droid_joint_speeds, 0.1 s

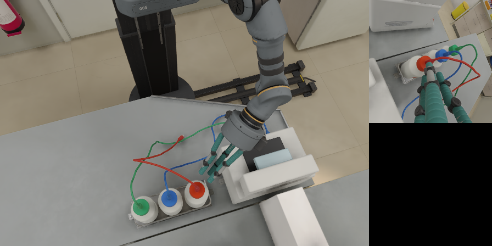R joints -41 27 62 88 118 -55 -114, 688 19 212, 36 -64 -68, 29 -61 73, 24. Torso joints 968. Base. Camera 840 -96 1023, -37 11 -92, 30 95 -1

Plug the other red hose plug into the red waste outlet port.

[-0.40, 0.69, -0.47, 1.31, -2.07, 0.56, 1.53, 0.81, -0.001, 0.000, 0.000, 0.00]
